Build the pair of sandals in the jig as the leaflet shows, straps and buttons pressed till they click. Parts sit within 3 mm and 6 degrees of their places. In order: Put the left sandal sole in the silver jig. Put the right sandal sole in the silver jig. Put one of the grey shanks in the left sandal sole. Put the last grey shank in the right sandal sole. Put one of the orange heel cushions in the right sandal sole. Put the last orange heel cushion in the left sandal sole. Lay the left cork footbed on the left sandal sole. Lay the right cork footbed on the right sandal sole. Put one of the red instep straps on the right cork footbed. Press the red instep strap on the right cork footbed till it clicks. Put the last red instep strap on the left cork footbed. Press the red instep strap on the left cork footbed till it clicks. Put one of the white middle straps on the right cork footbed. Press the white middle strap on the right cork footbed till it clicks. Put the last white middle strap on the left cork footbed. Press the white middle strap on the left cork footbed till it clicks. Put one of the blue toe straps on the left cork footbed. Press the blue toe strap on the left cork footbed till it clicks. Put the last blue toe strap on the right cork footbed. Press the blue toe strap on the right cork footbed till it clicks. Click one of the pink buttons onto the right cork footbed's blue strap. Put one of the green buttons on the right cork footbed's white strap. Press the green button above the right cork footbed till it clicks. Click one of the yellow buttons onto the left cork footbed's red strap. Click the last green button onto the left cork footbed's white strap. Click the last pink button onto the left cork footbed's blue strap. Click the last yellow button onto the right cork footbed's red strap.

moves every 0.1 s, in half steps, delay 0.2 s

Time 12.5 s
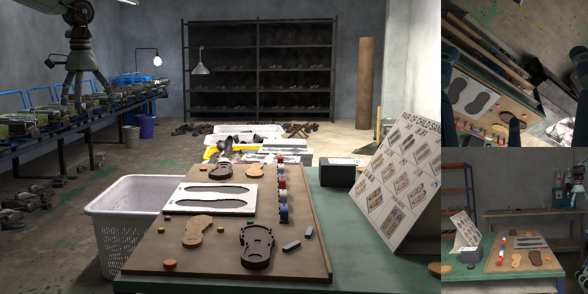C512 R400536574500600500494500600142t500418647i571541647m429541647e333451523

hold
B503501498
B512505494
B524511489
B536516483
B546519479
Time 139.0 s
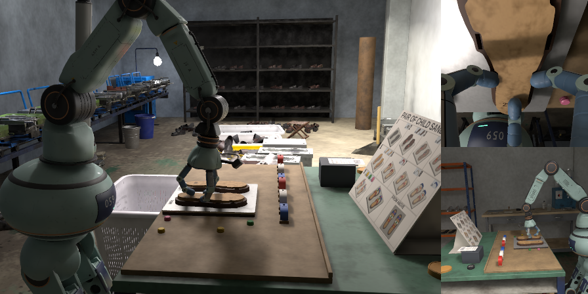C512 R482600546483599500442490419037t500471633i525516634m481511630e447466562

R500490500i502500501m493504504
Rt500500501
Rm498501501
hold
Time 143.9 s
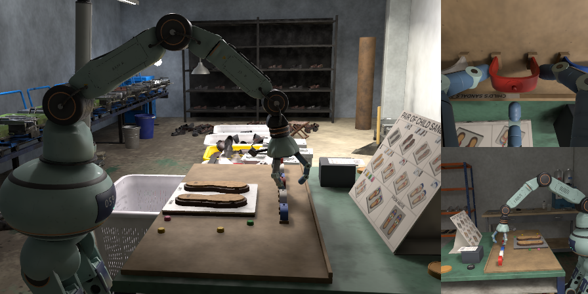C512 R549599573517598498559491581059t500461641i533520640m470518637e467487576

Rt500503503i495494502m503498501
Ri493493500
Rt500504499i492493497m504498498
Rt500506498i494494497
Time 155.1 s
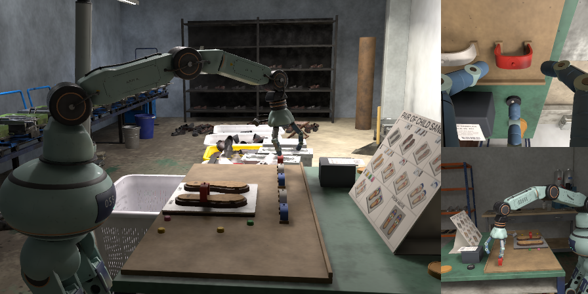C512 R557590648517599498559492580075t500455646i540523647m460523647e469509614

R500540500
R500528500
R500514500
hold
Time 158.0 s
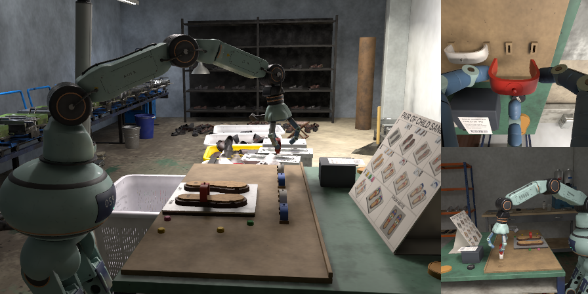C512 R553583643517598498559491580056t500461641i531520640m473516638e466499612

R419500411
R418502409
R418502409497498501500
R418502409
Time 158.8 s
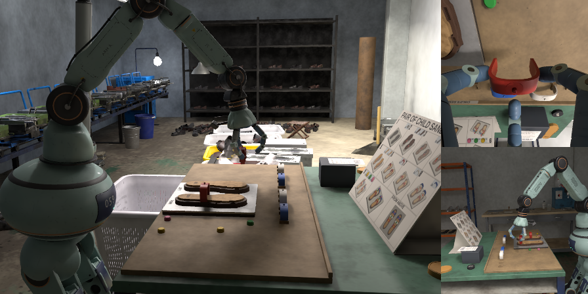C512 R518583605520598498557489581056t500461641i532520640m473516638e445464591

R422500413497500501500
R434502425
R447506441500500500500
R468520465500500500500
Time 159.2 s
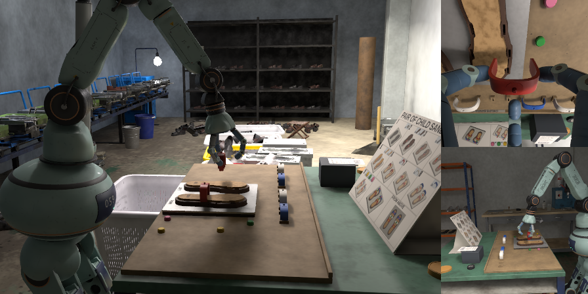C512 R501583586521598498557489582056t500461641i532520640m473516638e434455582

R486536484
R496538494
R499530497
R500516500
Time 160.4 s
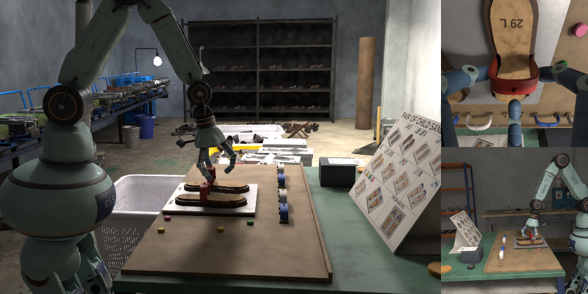C512 R495592579518598500557489581056t500461641i532520640m473516638e437456578

R500504500502500501500
R498504499
R498506499
R500508500
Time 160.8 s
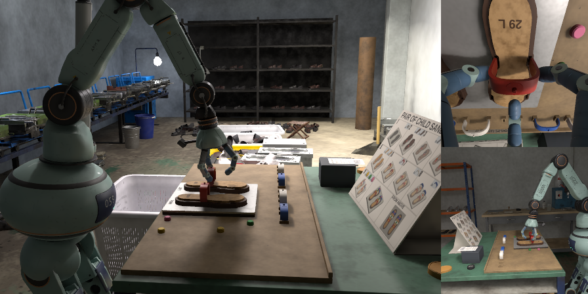C512 R495593579516599502557489581056t500461641i532520640m473516638e438457578

R500508500
R500506500
hold
hold
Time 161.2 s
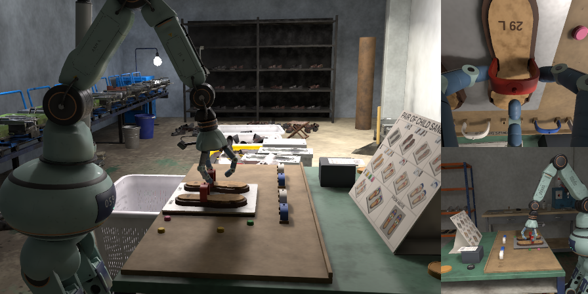C512 R495595579516599502557489581056t500461641i532520640m473516638e439458578

R500500500
hold
Rt500504499i497495498
Rt500501500i499498500
Rt500499501i501501501m499501501
Rt500498503i503502505m497502505
Rt500496505i504502506m495503507
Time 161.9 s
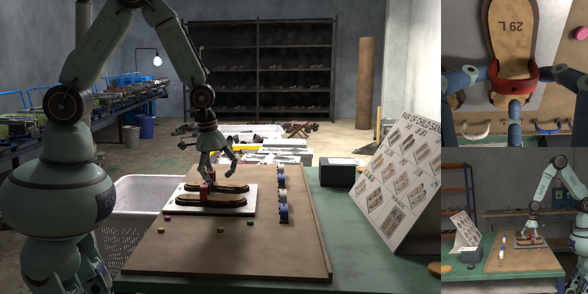C512 R495595579516599502557489581056t500460641i532520640m473516638e440458578

Rt500494506i507503506m492504507
Rt500497503i504501503m493504504
Rt500498501m494503502
hold
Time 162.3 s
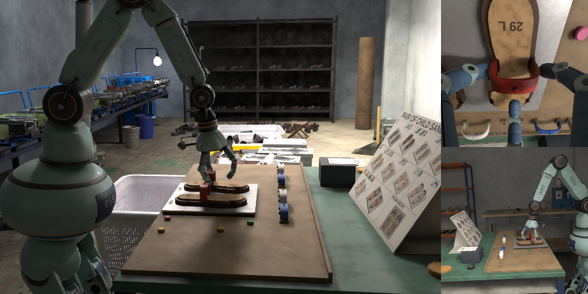C512 R495595579516599502557489581068t500456646i537523646m467519645e440458578

hold
Rt500501500m498501500
R500498500t500501500
R500496500
R500482500
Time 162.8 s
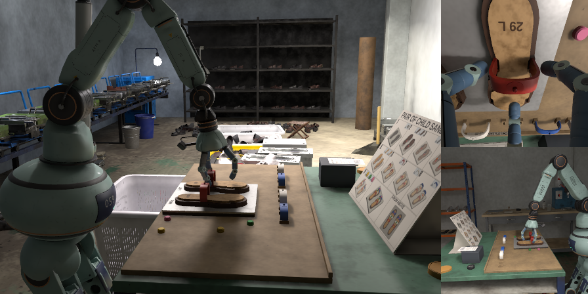C512 R495595579516599502557489581075t500454647i539523647m461522647e440458578

R496466500499500502500
R477454502499500506500
R456452503498500513500
R440468504497500519500
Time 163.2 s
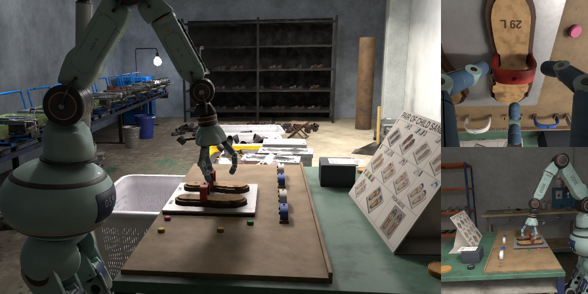C512 R494590579515599502557490581075t500455647i539523647m461523647e436456578

R433490505497498521500
R451502505497498514500
R476508504500500509500
R491514500
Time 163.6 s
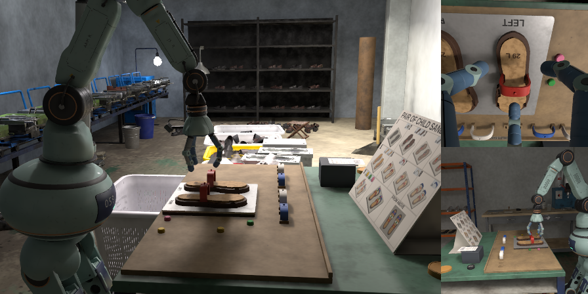C512 R481584580503600500557499582075t500455647i539523647m461523647e428452578

R498520499
R500526500
R497530501
R497526501
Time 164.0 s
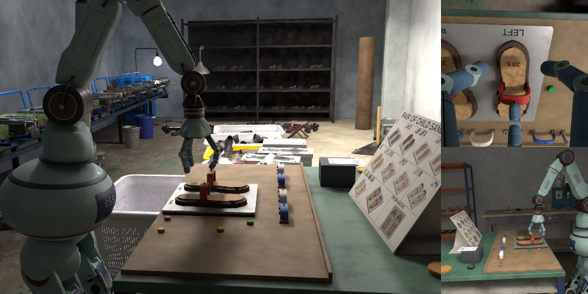C512 R480586581502600500557499582074t500455647i539523647m462522645e428452578

Rm498501504
hold
Rm498502505
R496520498t500495500i504502500m493504506
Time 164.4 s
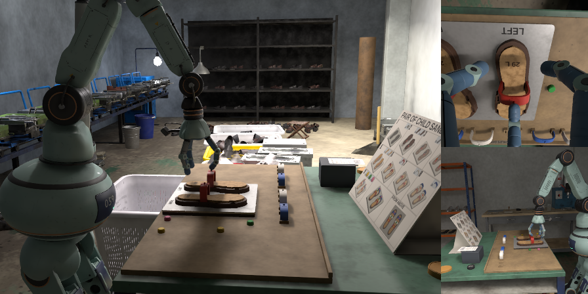C512 R480587581504600500557498582074t500455647i539523647m461522643e429452578

R496506498t500492500i507504500m489507506
R498490499m487508505
R508476497m487508503
R522466491500500504500m495503499
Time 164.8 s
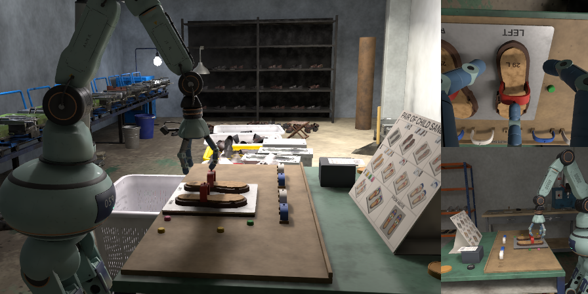C512 R479586581503600500557498582083t500449647i544526647m459524647e428451578

R545474480500500500500m502498498
R569490469499500497500m504497498
R593500456498502495500
R607500450500502491500
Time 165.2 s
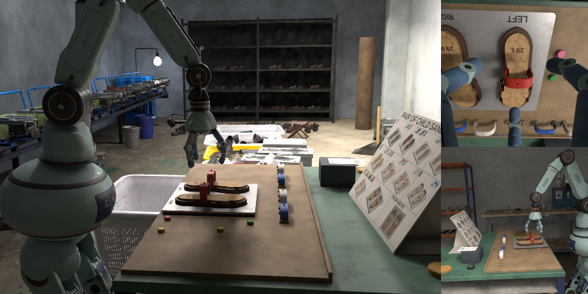C512 R486580578502600500557499582092t500447647i546527647m451528648e427451577

R613500446498500490500
R613500446498500490500
R615500447498502490500
R615500447499502488500
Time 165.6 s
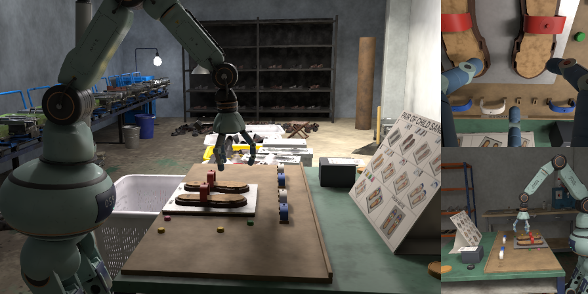C512 R509580566507600499558497582091t500447647i546527647m453527647e439458574

R612500448499500488500
R609500451498500490500
R592502458498502490500
R569508469
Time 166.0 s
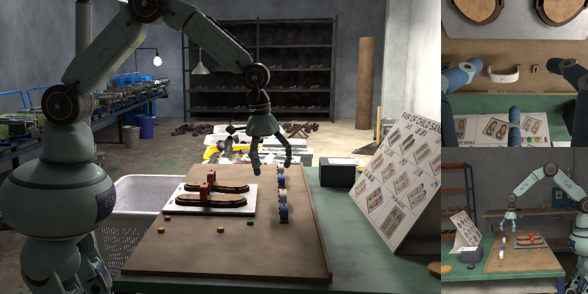C512 R534580555513599499558493581091t500447647i546527647m453527647e452469568

R543524481498500495500
R520542492
R505544498
R502532501
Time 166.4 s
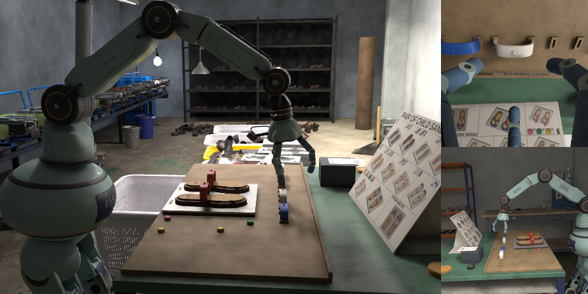C512 R546584549516599498558492581091t500447647i546527647m453527647e461479565

R500518500
hold
hold
hold
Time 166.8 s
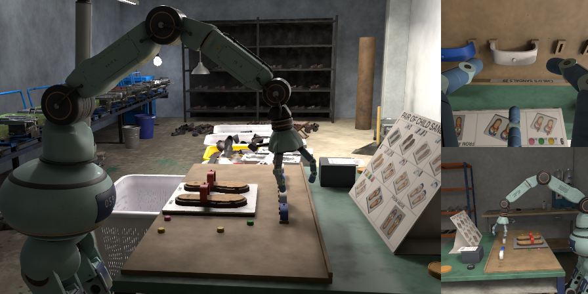C512 R547590548517599498558492581091t500447647i546527647m453527647e463483564

R500508500
R500520500
R500536500
R500542500501502498500
R500538500
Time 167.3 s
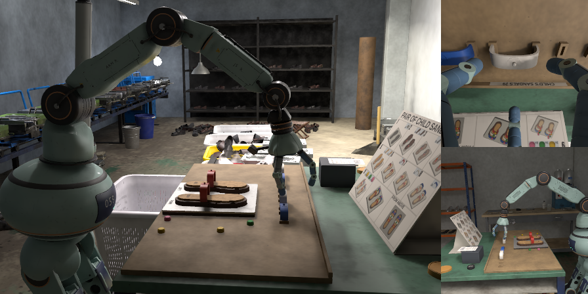C512 R547593548517599498558492581091t500447647i546527647m453527647e464484564

R500526500
hold
R500504500
hold
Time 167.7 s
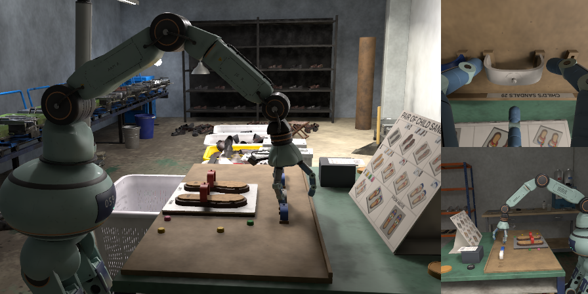C512 R547600548517598498559491580091t500447647i546527647m453527647e466488564

hold
Rt500510499i491494498m510495499
Rt500510498m510494498
Rt500511496i490494496m510494496
Rt500501500i498498500m501499500
Rt500503501i495495501m502499501
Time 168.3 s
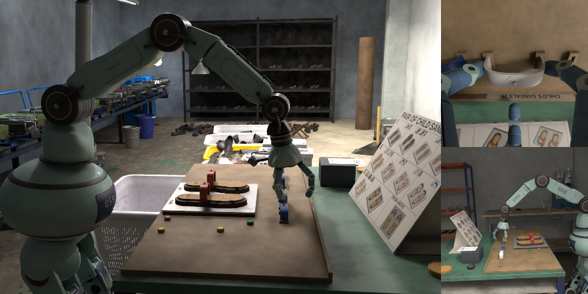C512 R547600548518598498559491580077t500453646i541524646m461522646e466488564

hold
Rt500511498i489492498m508495499
hold
Ri490492497
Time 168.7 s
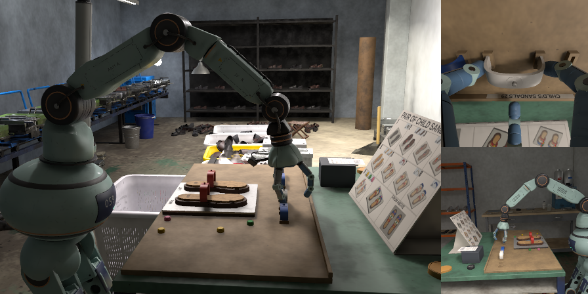C512 R547600548518598498559491580074t500453646i540524647m464521646e466488564

Ri491491497
hold
R499500502
R497498501
R497494501i492490498
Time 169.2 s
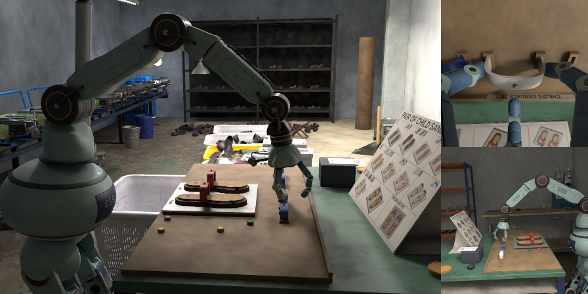C512 R547600548518598498559491580068t500454646i539525645m470517645e466488564

R497488501
R497480501
R500472500
R500454500
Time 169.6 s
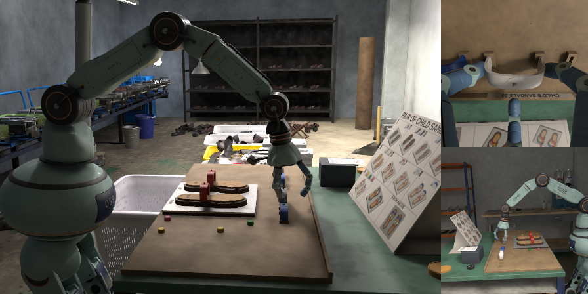C512 R546599548518598498559491580068t500454646i538525645m470517645e465487564

R498434499
R498424499i493489498
R496430500
R483448498
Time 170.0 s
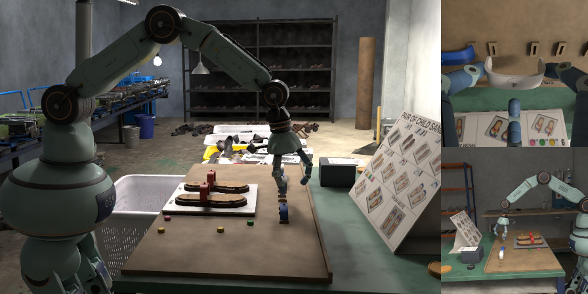C512 R546589548518598498559491580068t500454646i538525645m470517645e462481564

R462472497
R432492493499500497500
R405498489
R388498488499498497500
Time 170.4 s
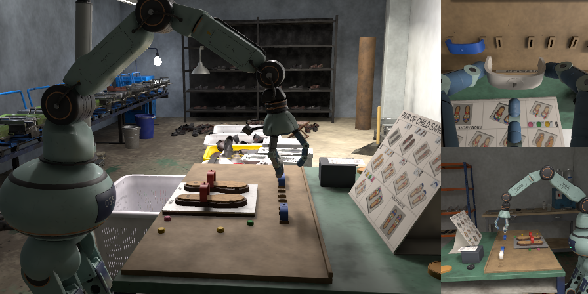C512 R542578548518598498559491580068t500454646i539525645m470517645e456474565

R382500487499498497500
R387502489499500497500
R402502490
R427508494500500500500
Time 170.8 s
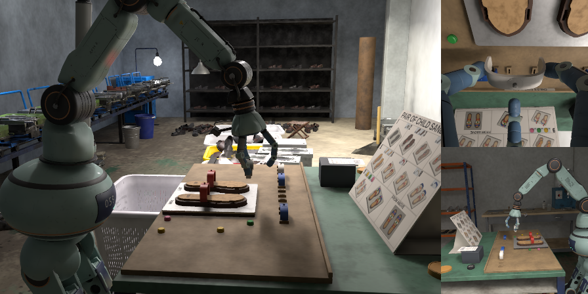C512 R519577546521598497558489581068t500454646i539525645m470517645e441460565

R455522496
R479540498
R494558499
R501558498
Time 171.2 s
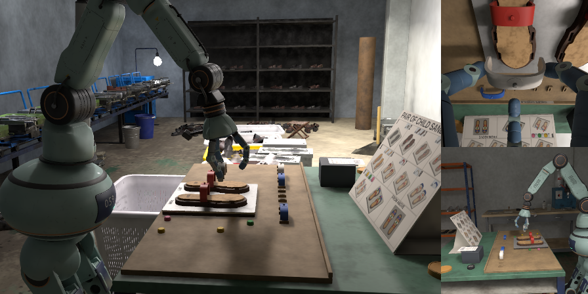C512 R503580545523597497558489581068t500454646i539525645m470517645e432455565

R501544498
R498526499
hold
hold
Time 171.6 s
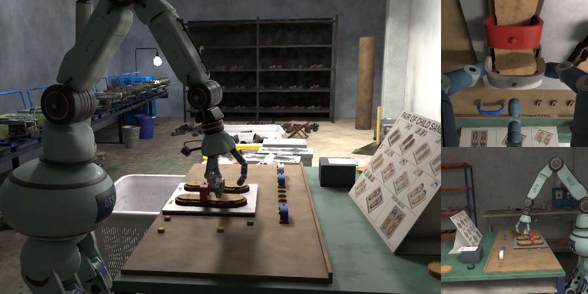C512 R502591544522597497558489581068t500454646i539525645m470517645e439459563

hold
R500502500
R500506500
R498506499
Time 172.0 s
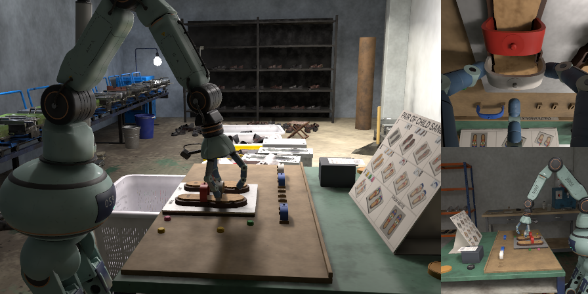C512 R502592544522597497558489581068t500454646i539525645m470517645e440460563

R498504499
R500506500
R500508500500498500500
R500508500
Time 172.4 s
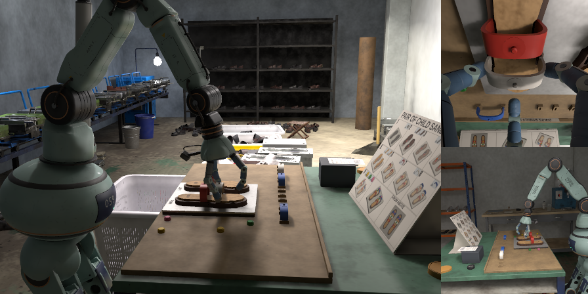C512 R502593544522597497558489581068t500454646i539525645m470517645e440460563

R500506500
hold
hold
hold
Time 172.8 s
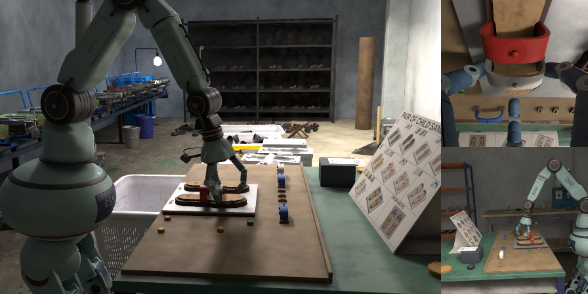C512 R502595544522597497557489581068t500454646i539525645m470517645e441461562

Rt500505499i497494499
Rt500501500i500500501
Rt500498501i502501501m498501502
Rt500495501i503502501m496502502
Rt500490500i507503500m489506502
Rt500493500i506502500m488507501
Rt500497500i504500500m489507500
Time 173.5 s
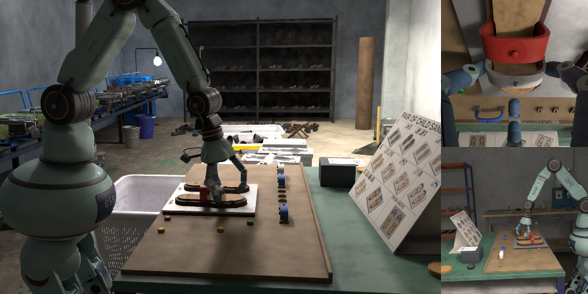C512 R502595544522597497557489581073t500452646i541527646m468518646e442461562

hold
hold
Rm498501500
Rm498501500
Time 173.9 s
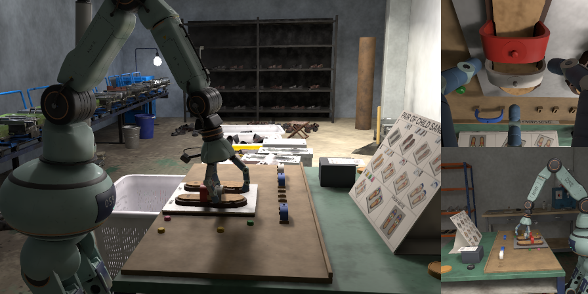C512 R502595544522597497557489581090t500446646i547528646m456525647e442461562

Ri500499500
R500492500
R500478500
R491466500501500503500
R479458503501500507500
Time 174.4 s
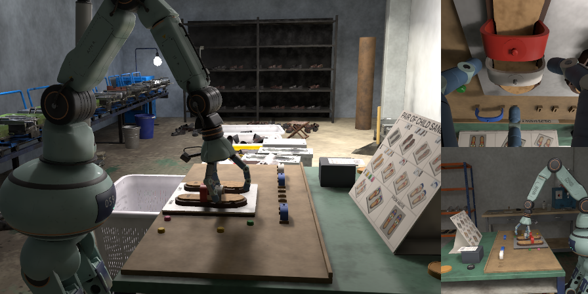C512 R502594544522597497557489581092t500446646i547527646m454527647e441461562

R462466504502500514500
R444482506501500521500
R437496505502498523500
R444500506502498523500
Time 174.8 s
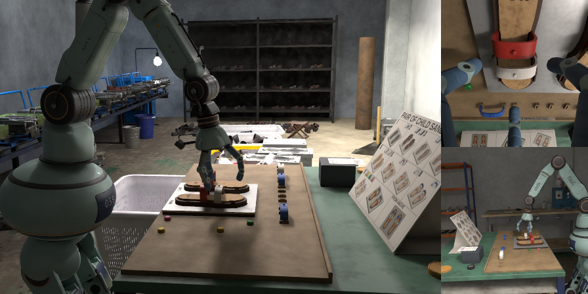C512 R495586545515599498558492581092t500446646i547527646m454527647e435457564

R458502504502500519500
R477506502
R490512502500500504500
R497518501
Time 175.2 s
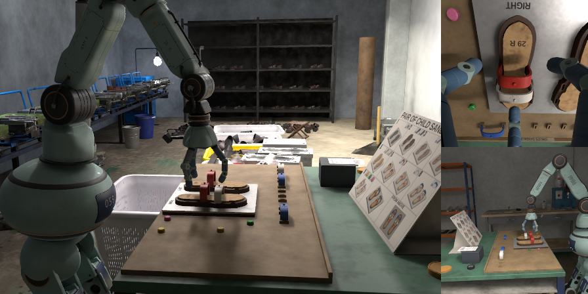C512 R484586546501600500558499581092t500446646i547527646m454527647e432455565

R502522501
R500524500
R497526501
hold
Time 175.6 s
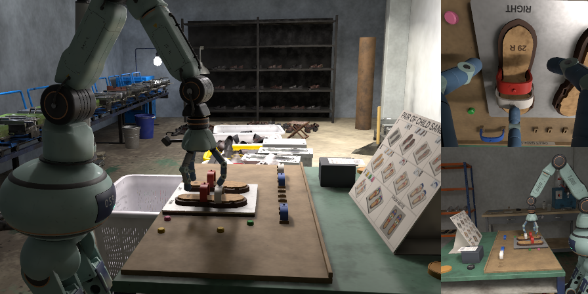C512 R484588546502600499558499581091t500446646i547527646m454526645e434456564

Rm500500503
Rm500500504
hold
R500510500m500500504
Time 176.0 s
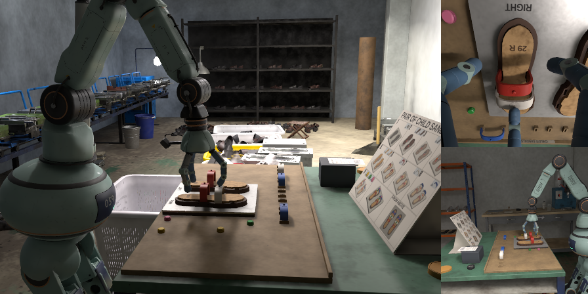C512 R484589546504600499558498581092t500446646i547527646m453527644e433456564

R500496500m500500504
R502478501m500500504
R503456504
R511454514501500503500m501500499
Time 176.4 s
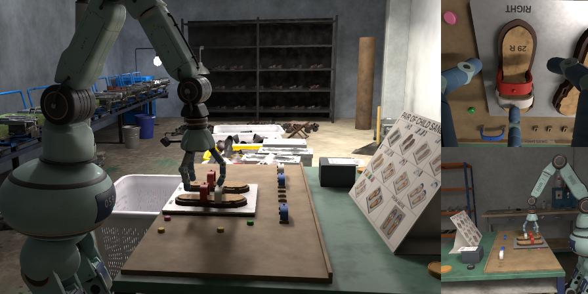C512 R483588546502600499558499581092t500446646i547527646m453527648e433455565

R527474531
R546492551501500498500
R566498570500500496500
R576500582500500496500
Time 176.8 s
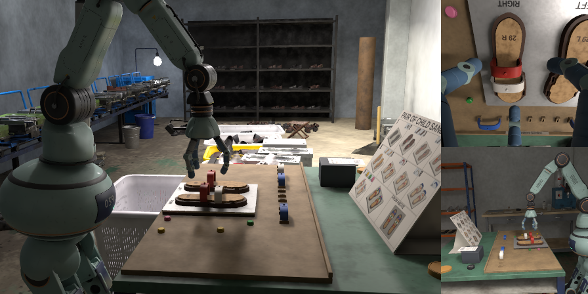C512 R488580551501600500558499581091t500446646i547527646m454527648e430453567

R578500587501500494500
R581500589501500494500
R581500589501500494500
R581502589502500492500
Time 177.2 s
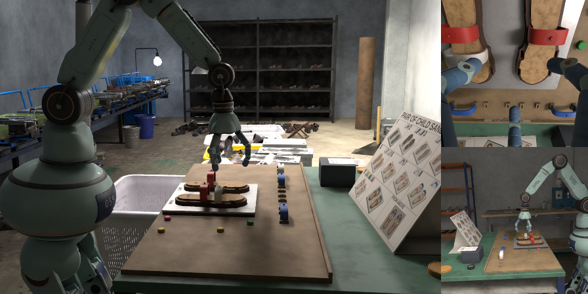C512 R504580569505600499558498581092t500446646i547527646m454527647e437457573

R581500589502500492500
R581500589499500493500
R580500588499500493500
R581500589502500492500
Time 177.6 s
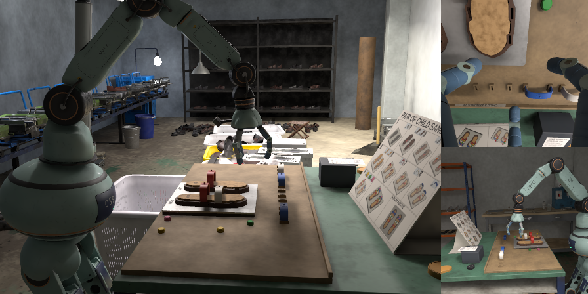C512 R522580588509600499558496581092t500446646i547527646m454527647e447464581

R581500589502500492500
R580500588502500492500
R578500587501500494500
R569502574501500494500
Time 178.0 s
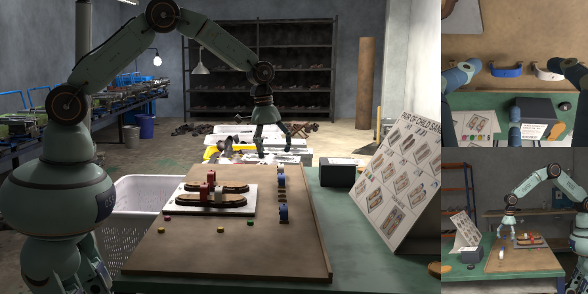C512 R540580607513599498558494581092t500446646i547527646m454527647e456474590

R554506558501500494500
R535518537
R518538518
R506544505
